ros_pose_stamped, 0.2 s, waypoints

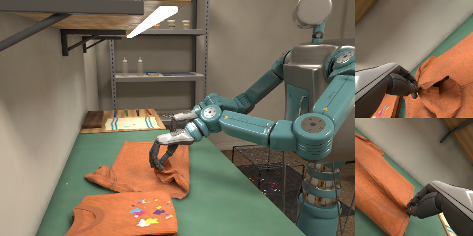R 622 -87 35, 35 0 -94, 94 -1 35, 0, tips 15 40 125, 22 51 126, 4 45 123. L 673 278 56, 35 7 -94, -92 -19 -35, 0, tips 16 -51 123, 20 -65 125, 5 -39 121. Base. Camera 628 1109 414, -1 -97 -24, -100 1 0
right_pose: {position: {x: 0.6219, y: -0.0873, z: 0.0352}, orientation: {x: 0.699, y: 0.693, z: 0.125, w: 0.126}}
right_gripper: {position: 0.0000}
right_thumb: {thumb_x: 0.0153, thumb_y: 0.0397, thumb_z: 0.1253}
right_index: {index_x: 0.0221, index_y: 0.0511, index_z: 0.1259}
right_middle: {middle_x: 0.0037, middle_y: 0.0448, middle_z: 0.1232}
left_pose: {position: {x: 0.6730, y: 0.2777, z: 0.0559}, orientation: {x: -0.763, y: 0.621, z: -0.114, w: 0.139}}
left_gripper: {position: 0.0000}
left_thumb: {thumb_x: 0.0163, thumb_y: -0.0514, thumb_z: 0.1229}
left_index: {index_x: 0.0201, index_y: -0.0650, index_z: 0.1251}
left_middle: {middle_x: 0.0052, middle_y: -0.0391, middle_z: 0.1209}
base: {forward: 0.0000, left: 0.0000, turn_left: 0.000}

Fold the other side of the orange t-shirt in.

right_pose: {position: {x: 0.6266, y: -0.0878, z: 0.0319}, orientation: {x: 0.698, y: 0.691, z: 0.132, w: 0.133}}
right_thumb: {thumb_x: 0.0194, thumb_y: 0.0727, thumb_z: 0.1086}
right_index: {index_x: 0.0188, index_y: 0.0278, index_z: 0.1145}
right_middle: {middle_x: 0.0047, middle_y: 0.0398, middle_z: 0.1196}
left_pose: {position: {x: 0.6841, y: 0.2772, z: 0.0470}, orientation: {x: -0.770, y: 0.609, z: -0.116, w: 0.148}}
left_thumb: {thumb_x: 0.0188, thumb_y: -0.0758, thumb_z: 0.1096}
left_index: {index_x: 0.0197, index_y: -0.0457, index_z: 0.1185}
left_middle: {middle_x: 0.0046, middle_y: -0.0377, middle_z: 0.1201}
base: {forward: 0.0001, left: 0.0003, turn_left: -0.001}
